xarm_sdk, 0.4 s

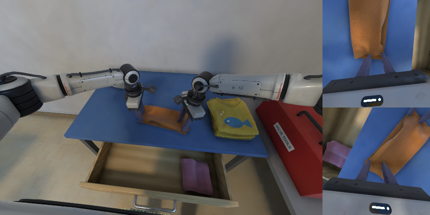R 498 -61 802, -4 15 -99, 93 37 2, 43. L 532 152 800, 2 -5 -100, -100 -4 -2, 38. Base. Head 6 49. Camera 147 8 1319, 66 7 -75, 10 -99 0
right.set_servo_cartesian([497.8, -61.0, 802.0, 178.6, -9.0, 112.0])
right.set_gripper_position(284)
left.set_servo_cartesian([532.3, 152.5, 800.3, -178.8, -3.0, -88.0])
left.set_gripper_position(249)
base.move(0.0, 0.0, 0.0)
head.move(5.8, 48.7)

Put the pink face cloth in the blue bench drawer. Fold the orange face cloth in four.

right.set_servo_cartesian([498.9, -59.9, 823.2, 180.1, -8.8, 113.9])
right.set_gripper_position(311)
left.set_servo_cartesian([539.2, 160.7, 824.0, -179.7, -3.7, -85.5])
left.set_gripper_position(229)
head.move(5.6, 48.7)
